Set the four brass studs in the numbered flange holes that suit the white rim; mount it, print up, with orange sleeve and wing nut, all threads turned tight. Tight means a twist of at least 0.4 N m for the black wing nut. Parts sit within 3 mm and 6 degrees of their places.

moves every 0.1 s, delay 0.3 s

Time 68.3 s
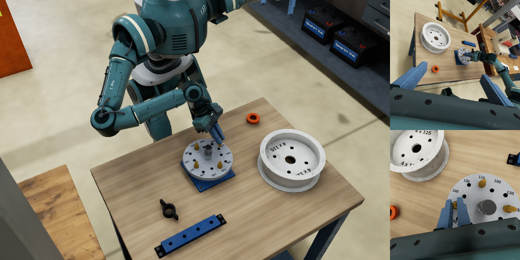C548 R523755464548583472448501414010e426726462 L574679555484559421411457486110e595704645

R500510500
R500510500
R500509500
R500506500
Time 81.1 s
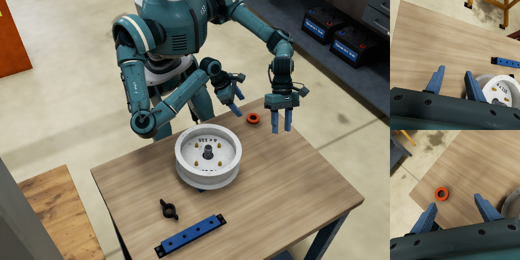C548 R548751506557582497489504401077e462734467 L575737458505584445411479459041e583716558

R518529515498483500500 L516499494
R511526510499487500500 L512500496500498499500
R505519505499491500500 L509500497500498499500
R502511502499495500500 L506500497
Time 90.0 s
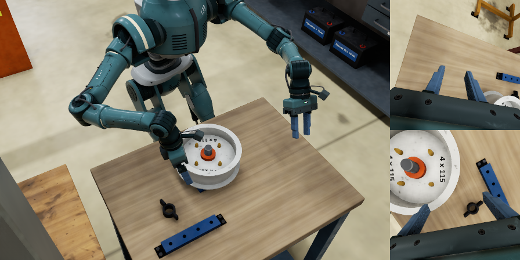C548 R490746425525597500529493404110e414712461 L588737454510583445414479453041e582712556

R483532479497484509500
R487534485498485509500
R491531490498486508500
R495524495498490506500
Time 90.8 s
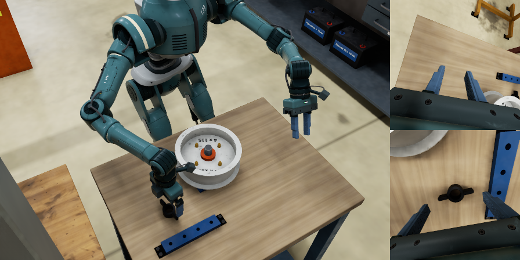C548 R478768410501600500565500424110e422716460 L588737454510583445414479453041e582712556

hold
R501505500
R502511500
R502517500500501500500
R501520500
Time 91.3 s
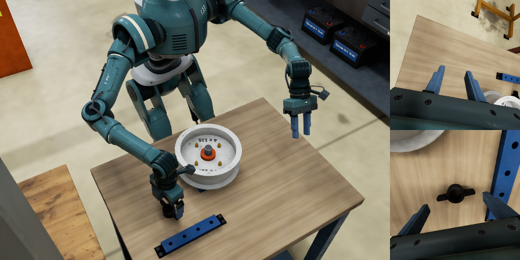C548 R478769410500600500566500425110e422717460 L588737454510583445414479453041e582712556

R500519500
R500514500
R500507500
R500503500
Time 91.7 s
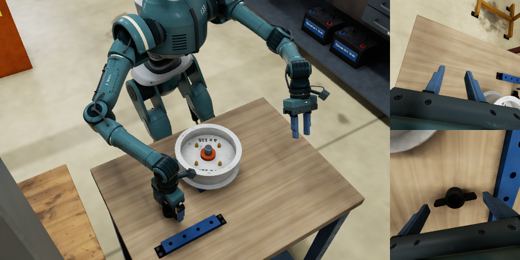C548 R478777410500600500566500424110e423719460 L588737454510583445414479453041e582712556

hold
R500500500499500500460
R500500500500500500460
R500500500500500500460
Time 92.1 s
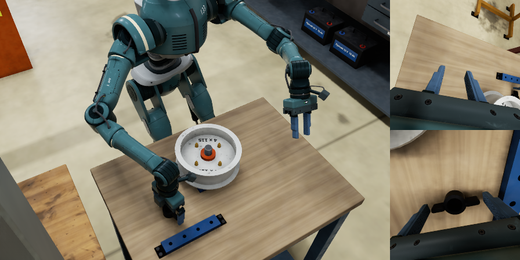C548 R478780410500600500566500424110e423720460 L588737454510583445414479453041e582712556

R500499500500500500460
R500499500500500500490
R500500500500500500490
R500497500500500500490
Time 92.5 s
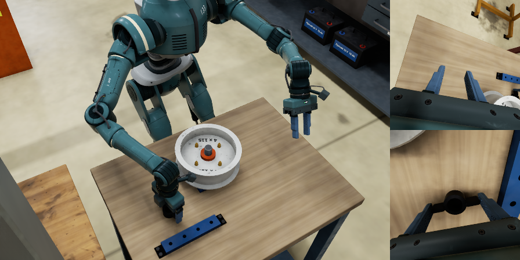C548 R479780410500600500566500425091e423720460 L588737454510583445414479453041e582712556

R500491500500499500500
R501479501500496500500
R502468503500493500500
R506458506500490500500
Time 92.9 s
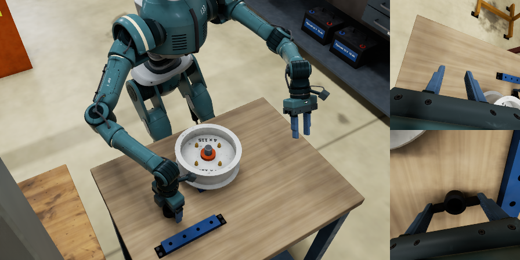C548 R478779410500600500566500425091e423719460 L588737454510583445414479453041e582712556

R509452512500488500500
R515452519501486500500
R519456525501485500500
R523462530501484500500
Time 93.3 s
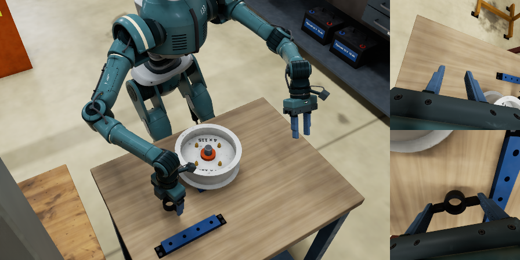C548 R481762413500600499575499434091e422714459 L588737454510583445414479453041e582712556

R526466535500484500500
R528471538500484500500e512485495
R530477540500485500500e513482495
R531483541501485500500e517481495
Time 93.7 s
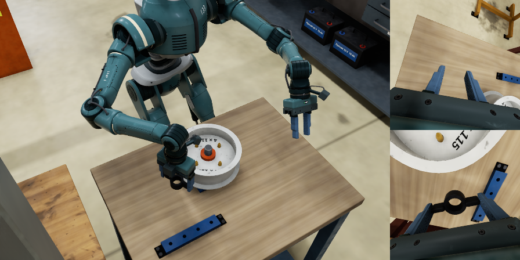C548 R488747423500600499587500451091e425710458 L588737454510583446414479453041e582712556

R532489543501485500500e519484496
R531497541501485500500e520490497
R528506538501486500500
R521513528500489500500
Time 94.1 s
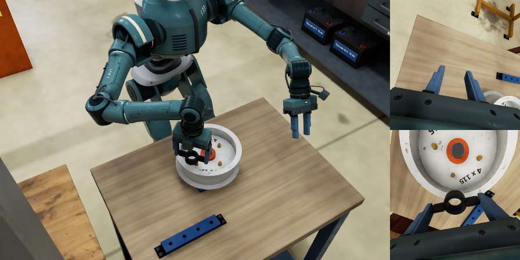C548 R501738440500600499596500471091e431703456 L588737454510583446414479453041e582712556

R511515516500492500500
R504511506
hold
hold
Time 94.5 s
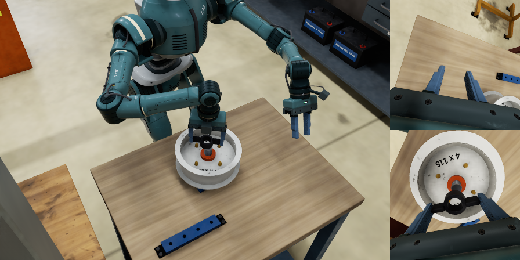C548 R511741454499600499599500489091e438703455 L588737454510583446414479453041e582712556

R500500500
hold
hold
R500500500500499500500
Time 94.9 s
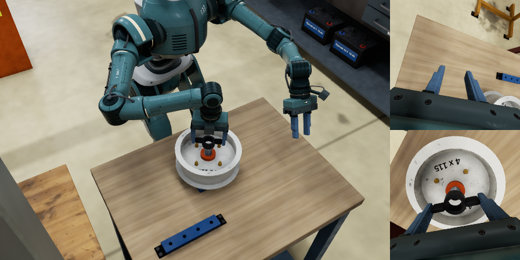C548 R511743455500600500600500491091e438704455 L588737454510583445414479453041e582712556

hold
R500500499
hold
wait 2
R500504501
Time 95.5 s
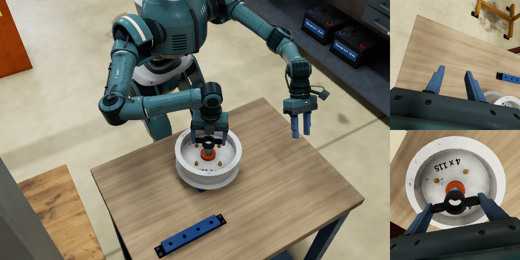C548 R511743455500600500600500492091e438704455 L588737454510583445414479453041e582712556

R500509501
R500511501
R500512500
R500513500
R500513500
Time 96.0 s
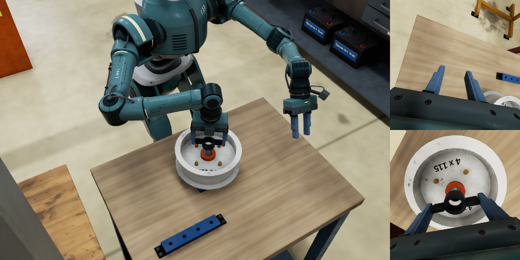C548 R511746455500600500600500492091e438705455 L588737454510583445414479453041e582712556

R500513500
R500512500
R500507500
hold
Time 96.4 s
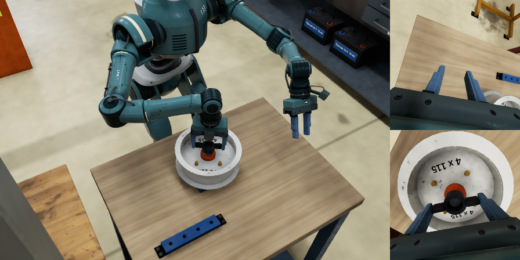C548 R512751455500600500600500492091e438707456 L588737454510583445414479453041e582712556

hold
R500504500500516500500
R500504499500533500500
R500504499499546500500
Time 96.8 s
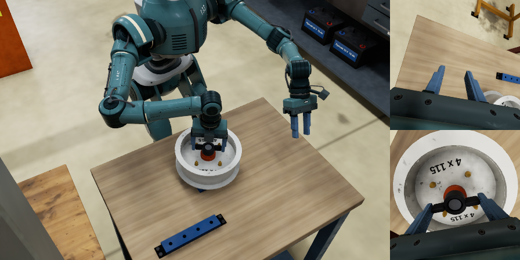C548 R512752455500600500600500492091e438708456 L588737454510583445414479453041e582712556

R500503499499553500500
R500503499499556500500
R500503499498557500500
R501502499498557500500
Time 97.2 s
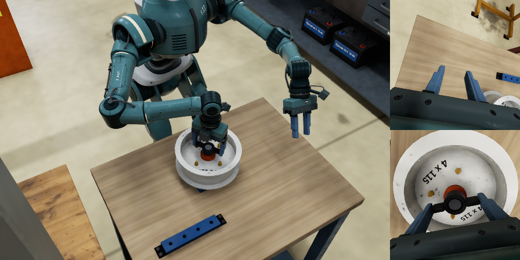C548 R511752455500600500579500438091e438709456 L588737454510583445414479453041e582712556

R501502499498557500500
R501502499498557500500
R501501499498556500500e501500500
R501501499498550501500
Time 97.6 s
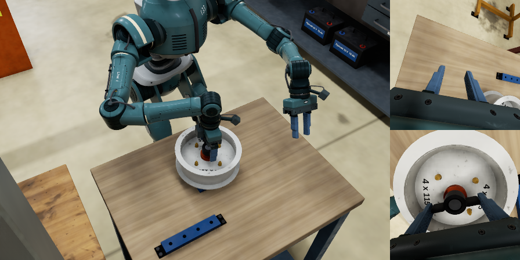C548 R511752455500600501510501400091e438710456 L588737454510583445414479453041e582712556

R500501499498541501515
R500501499498525501500
hold
R500500500499502501500
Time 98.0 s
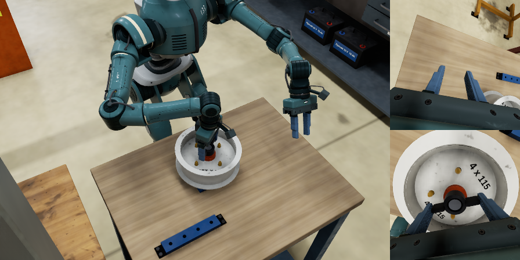C548 R511752455501600501443502418094e437711456 L588737454510583445414479453041e582712556

R501499499498500502500
R507496492493500505500
R512492485488500509500e528485498
R510490477486500512500e530476498
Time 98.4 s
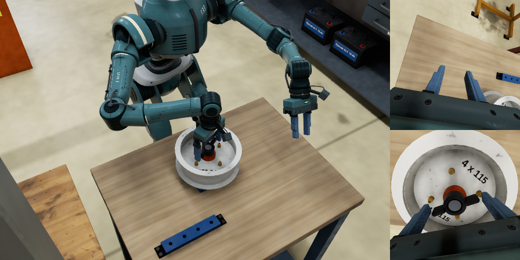C548 R512752454499600498436498423106e438711456 L588737454510583445414479453041e582712556

R504490471486500512500e524476500
R494493468491500508500e507480499 Le498502499
R485497468
R474501471
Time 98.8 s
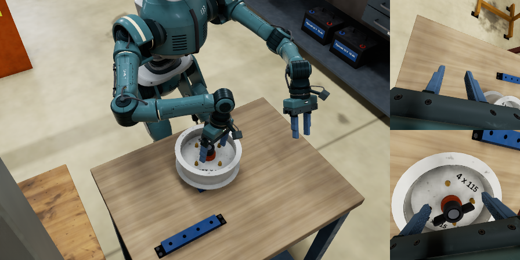C548 R515749446484597482438476426106e449703456 L588737454510583446414479453041e582712556

R467500477
R462500492
R461500507
R468500523
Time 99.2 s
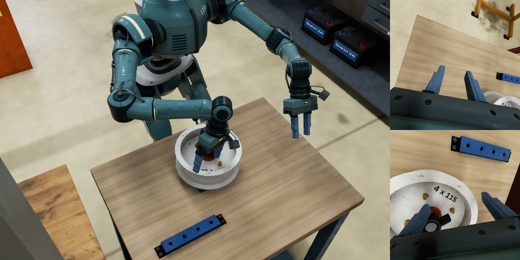C548 R506749434482596479438472426106e442700455 L588737454510583445414479453041e582713556

R478501534
R496501540
R511501539
R527500530e529493496
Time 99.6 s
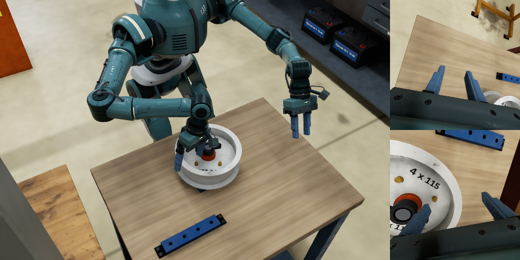C548 R493749442482596478438472426105e428701456 L588737454510583445414479453041e582713556

R536500518e537488496
R540500501500500500500
R537501486
R527500471
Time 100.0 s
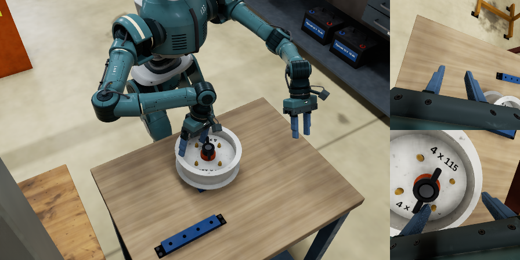C548 R504749454482596479438472426105e438699455 L588737454510583446414479453041e582713556

R514500463 L500500500
R497500460
R482501464
R468501475
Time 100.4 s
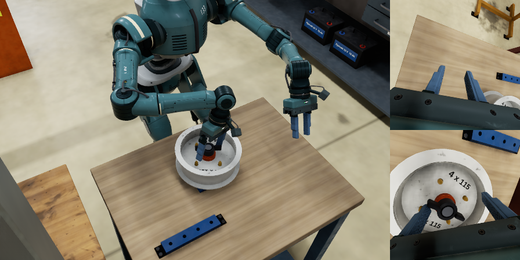C548 R513749442482596479438472426106e448698455 L588737454510583445414479453041e582713556

R461501489
R461500506
R466500521
R479500534
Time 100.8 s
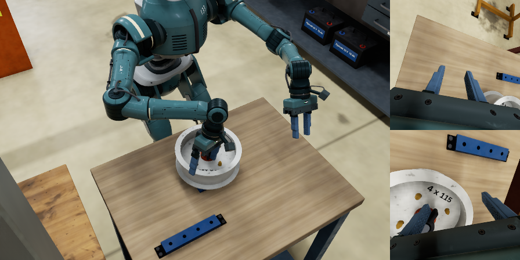C548 R502749434482596479438472426106e437698455 L588737454510583445414479453041e582713556

R493501540
R511501538
R525501532e528498496
R536501519
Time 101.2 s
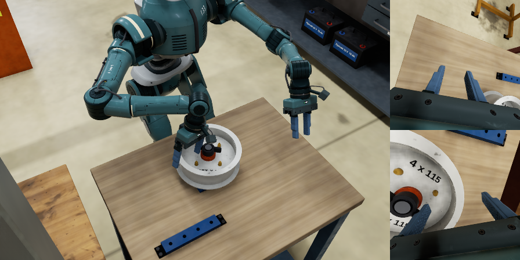C548 R493749446483596478438472427105e428699456 L588737454510583445414479453041e582713556

R540501503
R537500486
R529500472
R514500463
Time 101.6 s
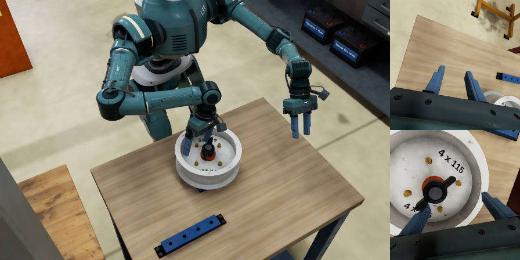C548 R505750454482596479438472426105e441699455 L588737454510583445414479453041e582713556

R499500460
R482500464
R469501473
R462501489
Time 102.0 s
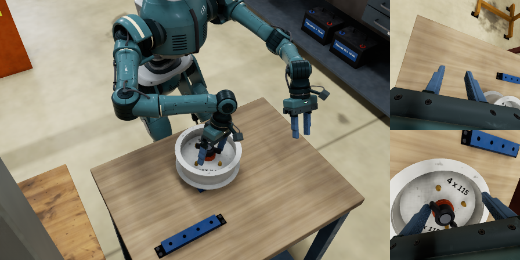C548 R511750439482596479439472426106e448698455 L588737454510583445414479453041e582713556

R460501505
R467500521
R477500532
R493501539
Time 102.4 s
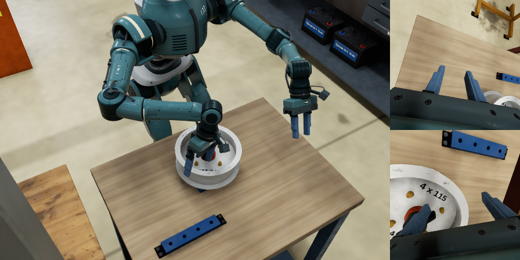C548 R496750436483596478438472426106e433699455 L588737454510583445414479453041e582713556

R508501540
R521501532e523497496
R528501522501500499500
R530504514506500495500
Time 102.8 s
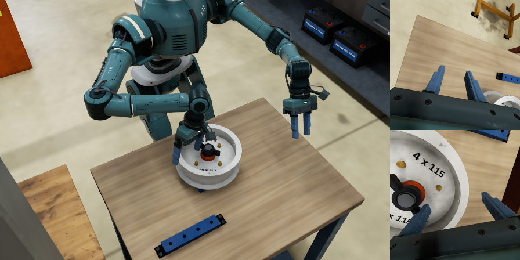C548 R494750450482596478438472427105e429699456 L588737454510583445414479453041e582713556

R529508509512500491500
R526510501515500488500
R522510494514500488500
R513506494509500492500
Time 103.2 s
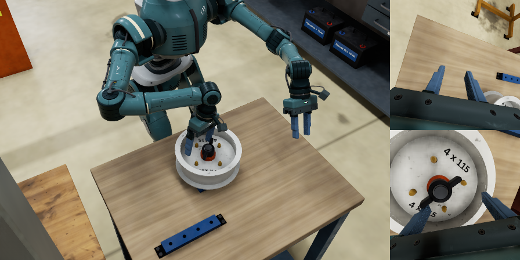C548 R506752457488598486437482425105e438700455 L588737454510583445414479453041e582713556

R504503497
hold
R500500500
R500500500500500500460
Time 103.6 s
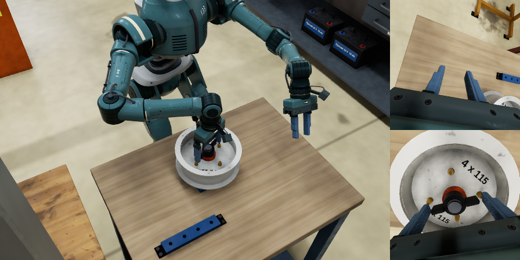C548 R512754455500600500436500423106e437703455 L588737454510583445414479453041e582713556

R500500500500500500460
R500500500500500500460
R500500500500500500460
R499500499500500500490
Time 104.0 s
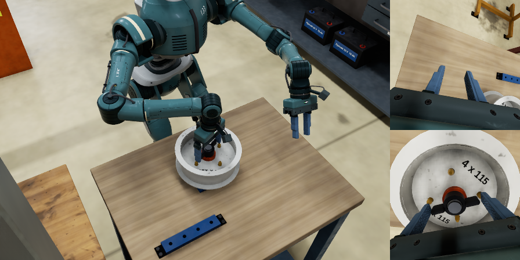C548 R512754455500600500436500423093e437703455 L588737454510583445414479453041e582713556

R499500499500500500490
R500500499500502500490
R500500499499515500500
R500500499499530500500
R499500499499543500500
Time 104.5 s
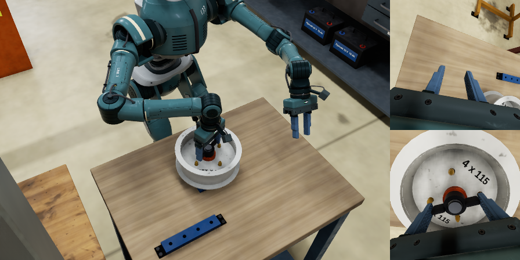C548 R512755455500600500435500424091e437703455 L588737454510583445414479453041e582713556

R499500499499549500500
R500500499499546500500
R500500499498540500500
R500500499498532500500
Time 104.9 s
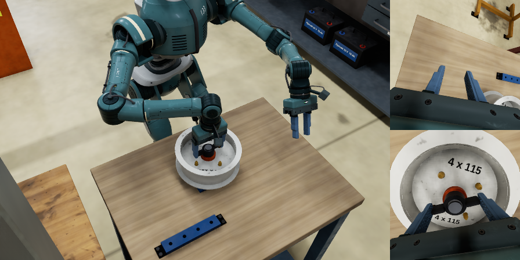C548 R512755455500600501405500469091e437704455 L588737454510583445414479453041e582713556

R500500499498525500500
R500500499498518500500e499497500
R500500499498514500500
R500500499499510500500
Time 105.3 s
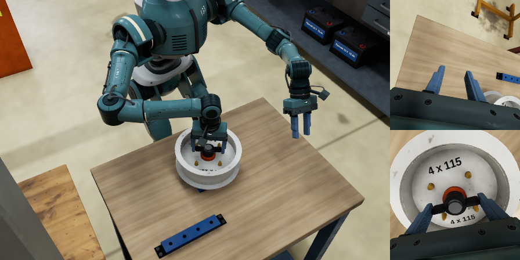C548 R512755455500600501401500516091e437704455 L588737454510583445414479453041e582713556

hold
hold
R500500499499505500517
hold
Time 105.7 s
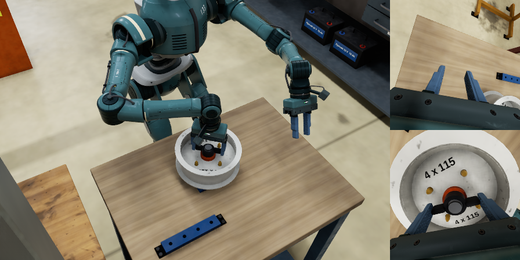C548 R512755455500600501403500525091e437704455 L588737454510583445414479453041e582713556

hold
hold
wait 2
R500499501
R500495501
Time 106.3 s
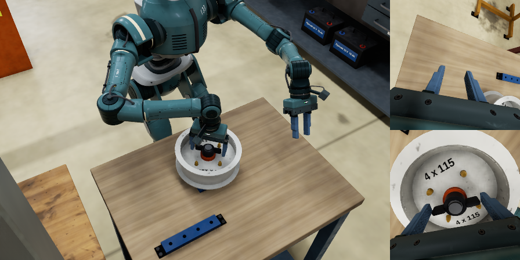C548 R512755455500600500404500528108e437704455 L588737454510583445414479453041e582713556

R500488501
R499479502
R497471503499500500500
R494469507496500497500
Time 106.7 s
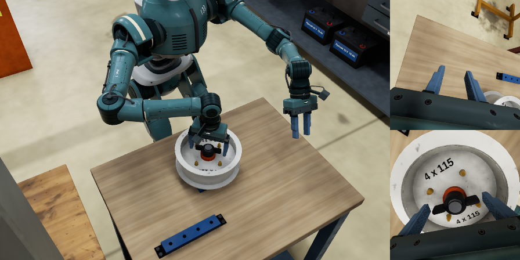C548 R511752455500600500404500529108e437703455 L588737454510583445414479453041e582713556

R490472512492500493500
R484475517489499490500
R482477520488499489500
R482480519489500490500
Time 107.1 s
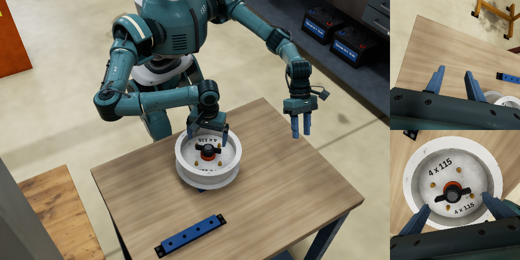C548 R509741458505600494405506529108e433698455 L588737454510583445414479453041e582713556

R485483517491500491500
R489487512494500493500
R493492508496500496500
hold
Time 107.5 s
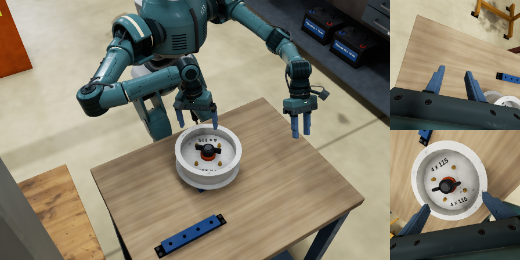C548 R502732466520596478407525526108e421696458 L588737454510583445414479453041e582713556

hold
R500500500
hold
hold
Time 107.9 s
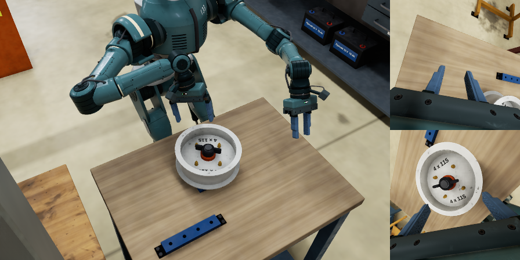C548 R500730468523594474408530525108e418695458 L588737454510583445414479453041e582713556

hold
hold
hold
hold
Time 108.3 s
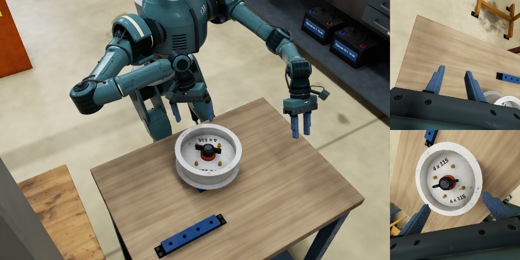C548 R500730468523594474408529525108e418695458 L588737454510583445414479453041e582713556

hold
hold
hold
hold
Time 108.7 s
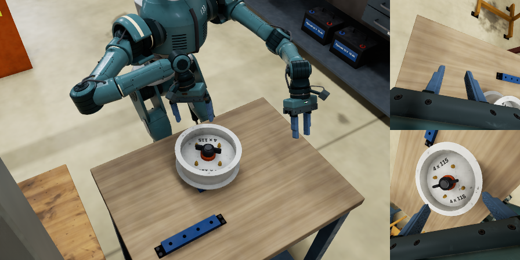C548 R500730468523594474408529525108e418695458 L588737454510583445414479453041e582713556

done
